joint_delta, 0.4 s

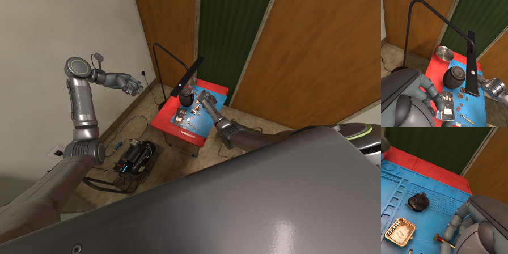R joints 29 9 60 -24 -70 76, 729 -380 -4, 10 5 -99, 44 -90 0, 0, tips 21 44 125, 22 67 126, 7 52 84, -12 48 75, -25 47 68. L joints 44 10 85 58 -102 35, 663 51 340, -54 -60 -60, -84 38 38, 11, tips 21 -35 128, 21 -76 130, 8 -51 88, -12 -48 78, -26 -46 71. Torso joints 531. Camera 121 -23 804, 49 -18 -85, -33 -94 0

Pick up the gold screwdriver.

R500500503501498499500t500505500i501495500m500500493r500501495l500501495 L500500500500500500499t500500499i500500500m500500500r500500500l500500499
